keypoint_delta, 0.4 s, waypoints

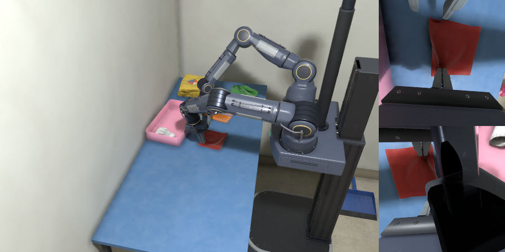R 51 1108 1493, -1 100 -10, -91 3 41, 36. L 35 1133 1370, 31 95 -3, 88 -30 -37, 1. Base. Camera 1159, -2 60 80, 100 3 0

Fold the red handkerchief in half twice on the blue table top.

R500500500 L499504501507499497480506508 B500500500
